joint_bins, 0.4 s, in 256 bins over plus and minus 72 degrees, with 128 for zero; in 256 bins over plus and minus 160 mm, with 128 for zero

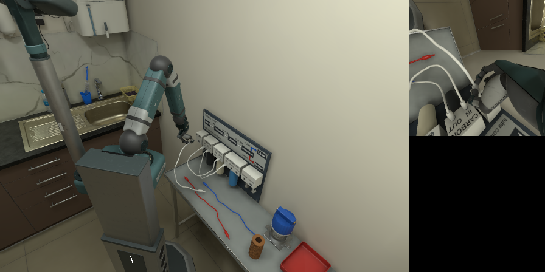R joints 13 39 126 -8 -86, 493 -133 1031, 14 -65 -75, 47 71 -53, 3, tips 18 33 107, 22 57 108, 7 45 62. Torso joints 859. Base. Camera -619 -429 1933, 79 15 -59, 21 -98 3

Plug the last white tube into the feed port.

127 145 111 127 135 0 128 128 128 128 128 128 128 128 128 128 128 128 128
